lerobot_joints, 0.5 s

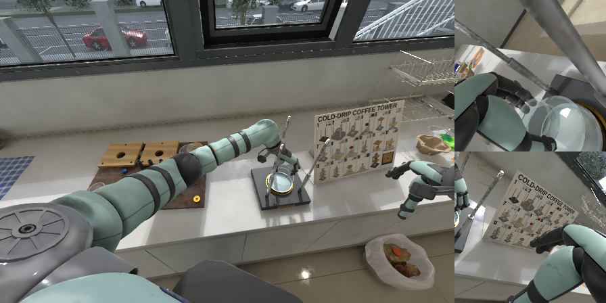R joints 41 57 -16 138 105 -136 110, 398 -227 1117, 0 0 -100, 100 0 0, 81, tips 13 -10 103, 18 89 104, 3 90 105. L joints 57 14 -40 56 92 -77 -27, 543 -15 903, 1 -1 -100, -17 99 -1, 44, tips 13 -10 105, 18 -67 105, 4 -67 105. Torso joints 325. Base. Head 22 45. Camera 95 29 1454, 62 27 -74, 38 -93 -2
{"right_j1.pos": 41.1, "right_j2.pos": 57.5, "right_j3.pos": -16.4, "right_j4.pos": 138.1, "right_j5.pos": 104.8, "right_j6.pos": -136.2, "right_j7.pos": 110.4, "right_grip.pos": 100, "right_thumb_x.pos": 12.6, "right_thumb_y.pos": -10.3, "right_thumb_z.pos": 103.3, "right_index_x.pos": 17.8, "right_index_y.pos": 89.0, "right_index_z.pos": 104.3, "right_middle_x.pos": 3.4, "right_middle_y.pos": 89.6, "right_middle_z.pos": 105.3, "left_j1.pos": 57.0, "left_j2.pos": 13.6, "left_j3.pos": -39.5, "left_j4.pos": 56.4, "left_j5.pos": 92.1, "left_j6.pos": -76.7, "left_j7.pos": -26.6, "left_grip.pos": 55, "left_thumb_x.pos": 13.0, "left_thumb_y.pos": -9.6, "left_thumb_z.pos": 104.5, "left_index_x.pos": 18.2, "left_index_y.pos": -66.7, "left_index_z.pos": 105.4, "left_middle_x.pos": 3.5, "left_middle_y.pos": -66.7, "left_middle_z.pos": 105.5, "t1.pos": 325.2, "forward.pos": 0.0, "left.pos": 0.0, "turn_left.pos": 0.0, "pan.pos": 22.1, "tilt.pos": 44.7}

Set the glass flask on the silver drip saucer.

{"right_j1.pos": 41.2, "right_j2.pos": 57.5, "right_j3.pos": -16.5, "right_j4.pos": 138.1, "right_j5.pos": 104.9, "right_j6.pos": -136.3, "right_j7.pos": 110.5, "right_grip.pos": 100, "right_thumb_x.pos": 12.6, "right_thumb_y.pos": -10.3, "right_thumb_z.pos": 103.3, "right_index_x.pos": 17.8, "right_index_y.pos": 89.0, "right_index_z.pos": 104.3, "right_middle_x.pos": 3.4, "right_middle_y.pos": 89.6, "right_middle_z.pos": 105.3, "left_j1.pos": 56.6, "left_j2.pos": 14.1, "left_j3.pos": -39.5, "left_j4.pos": 57.1, "left_j5.pos": 92.2, "left_j6.pos": -76.9, "left_j7.pos": -26.5, "left_grip.pos": 37, "left_thumb_x.pos": 14.8, "left_thumb_y.pos": -36.4, "left_thumb_z.pos": 99.5, "left_index_x.pos": 17.1, "left_index_y.pos": -49.1, "left_index_z.pos": 102.2, "left_middle_x.pos": 4.1, "left_middle_y.pos": -56.2, "left_middle_z.pos": 103.1, "t1.pos": 325.1, "forward.pos": 0.0, "left.pos": -0.1, "turn_left.pos": 0.0, "pan.pos": 22.1, "tilt.pos": 44.7}
